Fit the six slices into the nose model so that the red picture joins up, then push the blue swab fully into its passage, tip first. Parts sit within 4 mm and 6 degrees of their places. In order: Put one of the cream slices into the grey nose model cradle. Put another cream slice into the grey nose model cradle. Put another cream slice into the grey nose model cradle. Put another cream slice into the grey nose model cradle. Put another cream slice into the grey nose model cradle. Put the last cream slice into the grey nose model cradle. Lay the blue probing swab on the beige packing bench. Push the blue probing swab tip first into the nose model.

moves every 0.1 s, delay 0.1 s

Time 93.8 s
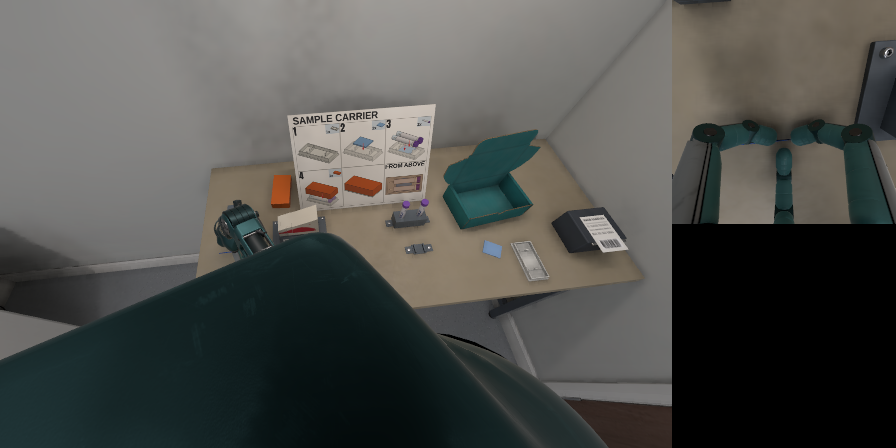C560 R435691330504600500589496455019t500482636i515509637m485509636e488635270 E564560

R499498500
R499495499
R496492499500497501500
R492492499500493501500t500501500
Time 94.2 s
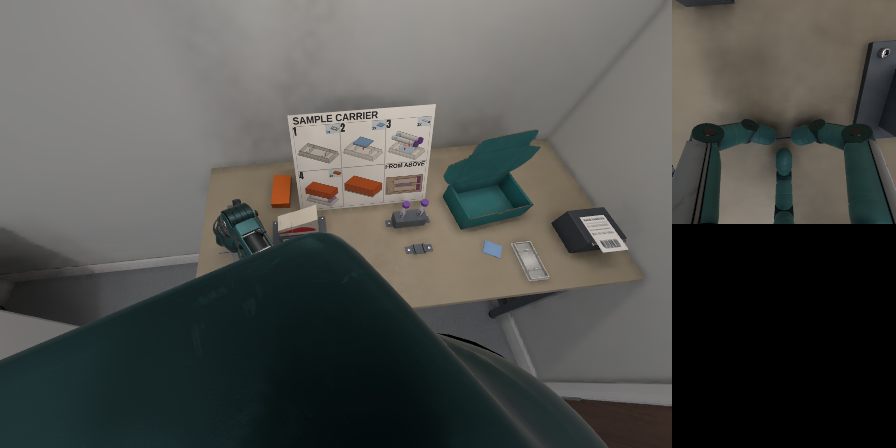C560 R434689330504600500590497456020t500481637i515509637m485509636e488635269 E564560

R487493499500489501500
R482496497500485501500
R480498496500483501500
R479498497499482501500
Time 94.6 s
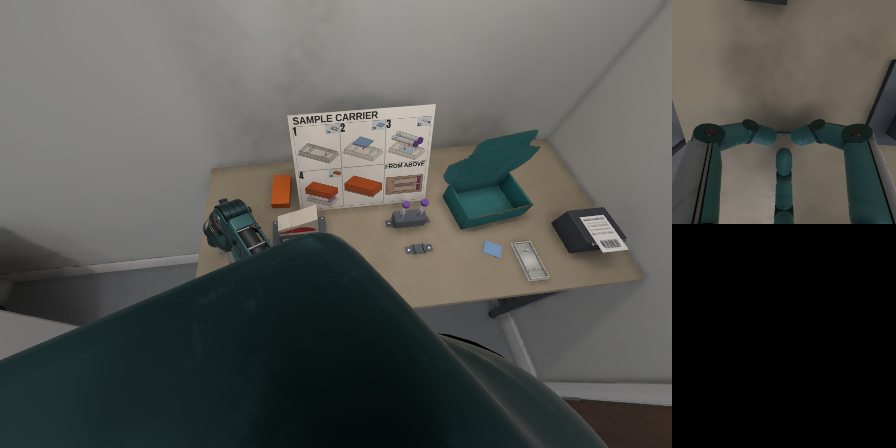C560 R427687329502600501597498475019t500482637i515509637m485509636e484632272 E564560

R479499497499482501500
R479499497500482501500
R480499497500483501500
R482499498499485501500
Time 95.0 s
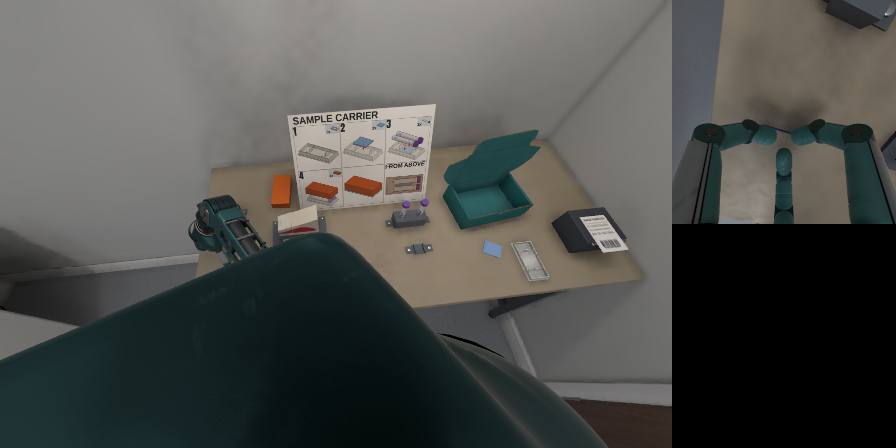C560 R418687328501600501600499501019t500482637i515509637m485509636e478626277 E564560

R487499498499489501500
R492499499500494501500
R496500499500497501500
hold
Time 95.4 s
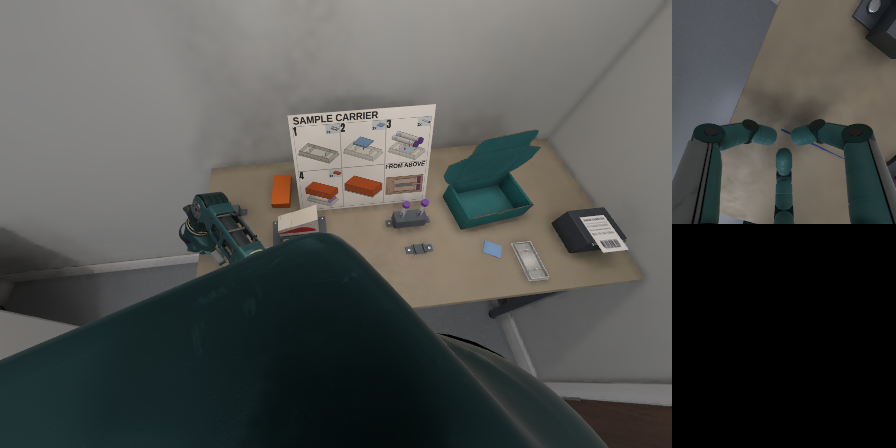C560 R414686327500600500599500512019t500482637i515509637m485509636e475622279 E564560

R500500500500499500500
hold
hold
hold
R500502500
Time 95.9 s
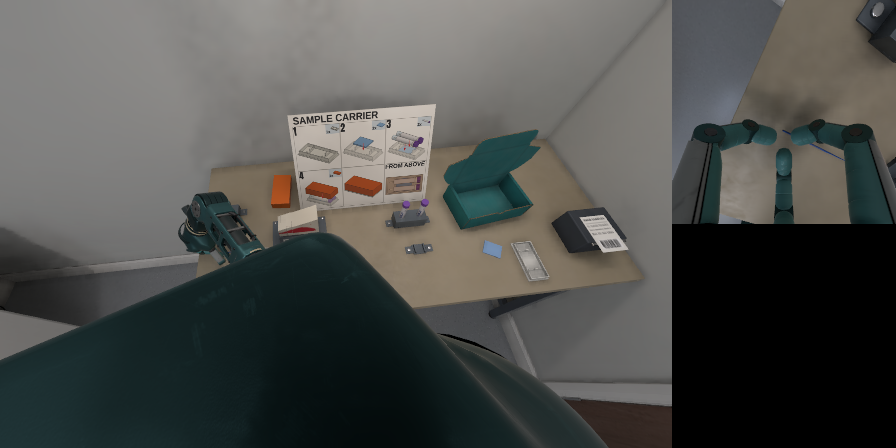C560 R414686327500600500599500513019t500482637i515509637m485509636e475622280 E564560

R501505500
R501509501
R501511501
R501508500
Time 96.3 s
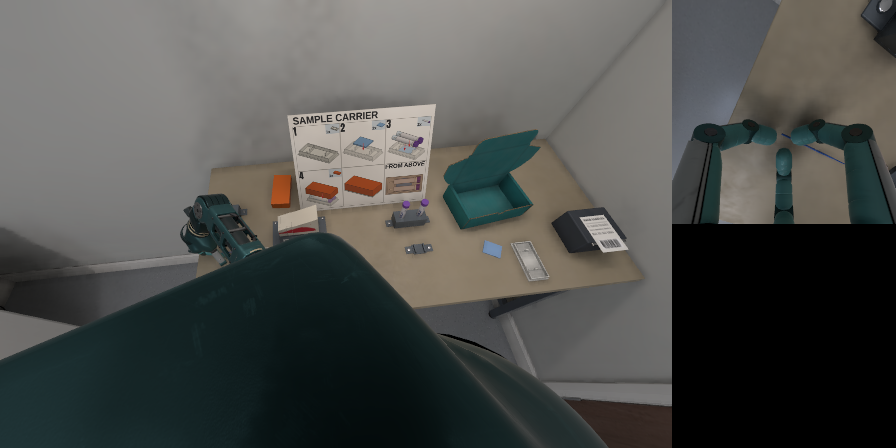C560 R414690327500600500599500513019t500482637i515509637m485509636e474621280 E564560

R500505500
hold
hold
hold
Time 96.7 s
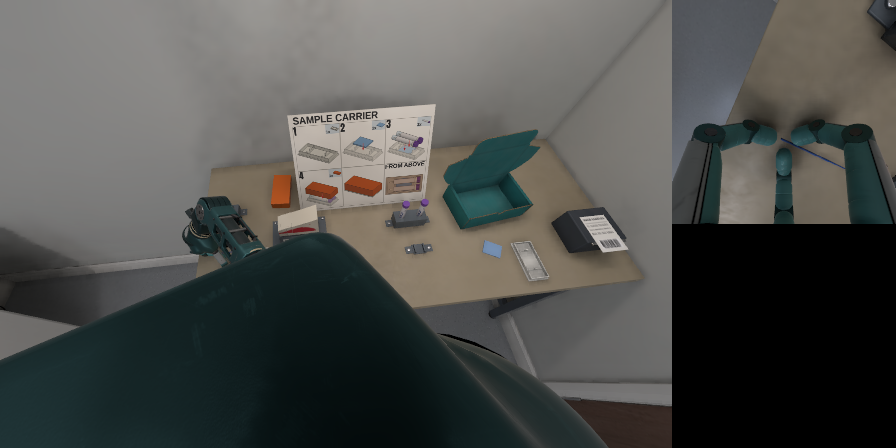C560 R414691328500600500599500513019t500482636i515509636m485509636e474621281 E564560

Rt500505500i496498500m504498500
hold
Ri496498500
Rt500504500i496498500m504498500
Rt500504500i496498500m504498500
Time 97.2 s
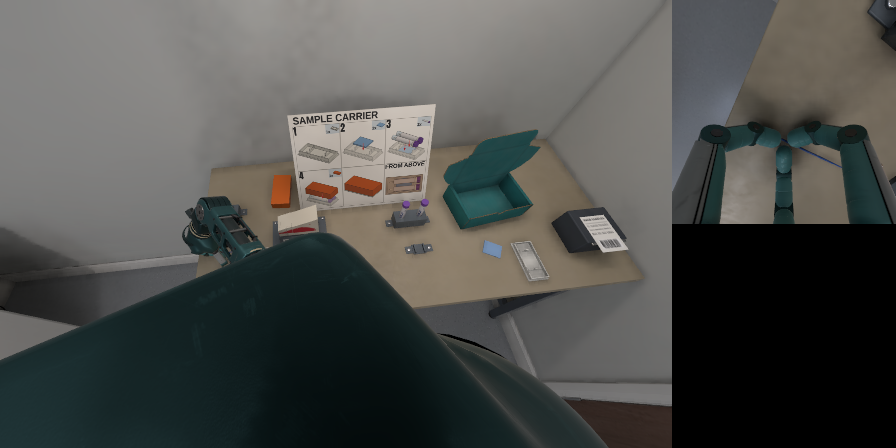C560 R414691328500600500599500513009t500488636i511506636m489507636e474621281 E564560

Ri496498500
Rt500504501i496498501m504498501
Rt500504501i496498501m504498501
Rt500504500i496498500
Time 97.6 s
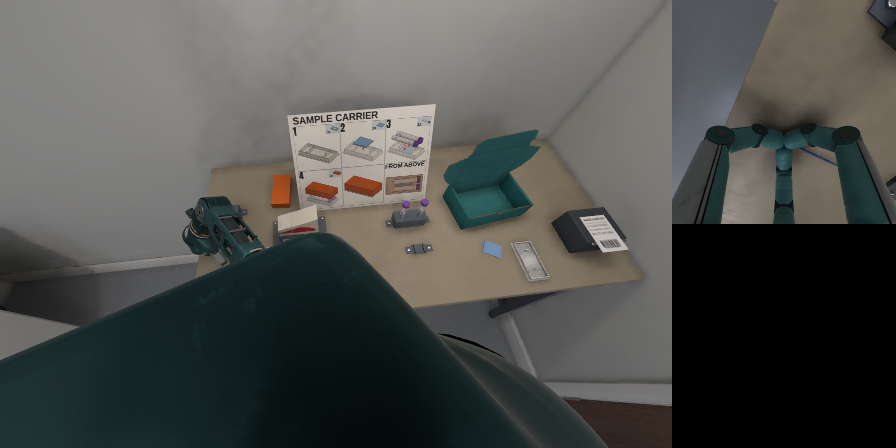C560 R414691328500600500599500513001t500492636i507504637m492505636e474621281 E564560

Rt500502498i498499498m502499498
Rt500505497i494497496m505497496
Ri494496495m506497495
Rt500505497
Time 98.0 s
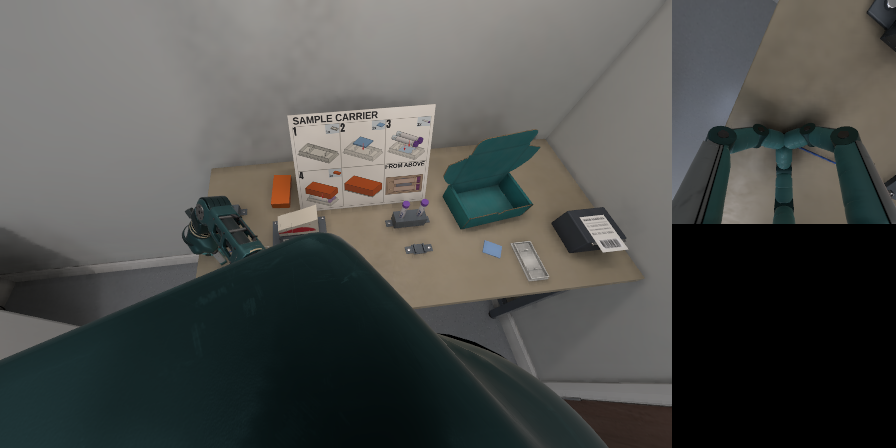C560 R414691328500600500599500513000t500493637i507504637m492504637e474621281 E564560

hold
hold
R500500500
R500498500
R500494500
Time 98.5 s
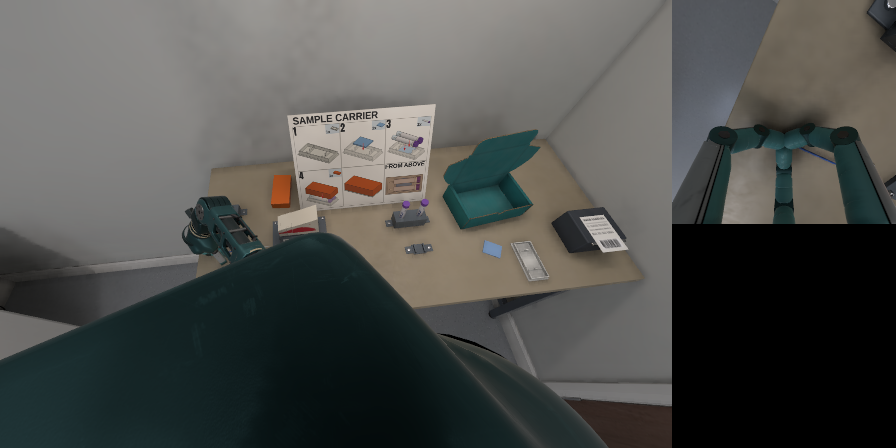C560 R414690328500600500599500513000t500493637i507504637m492504637e474621280 E564560

R500489501
R502486504
R505485508
R508484512
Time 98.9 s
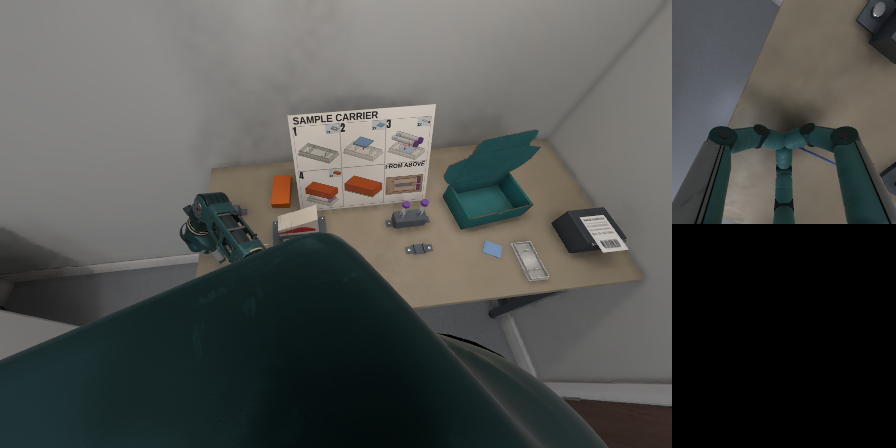C560 R415686329500600500599500513000t500493637i507504637m492504637e475621281 E564560

R510484514
R511484515
R510486513
R507490510
